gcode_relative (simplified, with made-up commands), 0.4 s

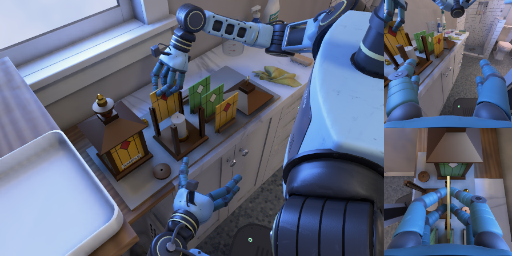R 500 -143 193, 25 52 -82, 91 -42 1, 0, tips 19 -6 131, 19 8 131, -19 7 131, -19 -7 131. L 275 55 151, -1 -97 -24, -100 1 0, 112, tips 19 66 131, 19 -66 131, -19 -66 131, -19 66 131. Base. Camera 152 367 700, 30 -59 -74, -92 -40 -6

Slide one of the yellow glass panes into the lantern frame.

T1 G91 G1 X-0.1 Y-0.4 Z-37.9
